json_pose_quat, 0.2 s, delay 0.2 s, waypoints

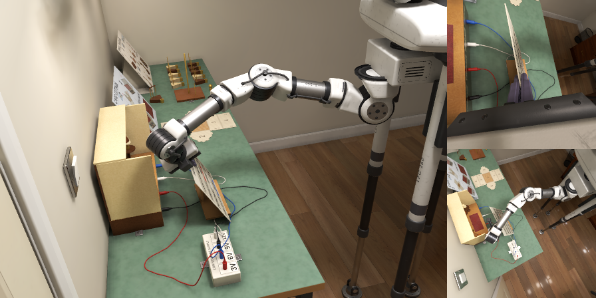R 823 26 988, -29 -62 -73, -87 -15 47, 2. Base. Camera 767 1101 1680, -4 -86 -52, -99 9 -7
{"arm": {"position": [0.823, 0.026, 0.988], "rotation": [0.363, 0.754, -0.543, 0.067], "gripper": 0.002}, "base": [0.000, 0.000, 0.000]}

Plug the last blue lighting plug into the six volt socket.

{"arm": {"position": [0.823, 0.026, 0.985], "rotation": [0.364, 0.754, -0.542, 0.067], "gripper": 0.033}}
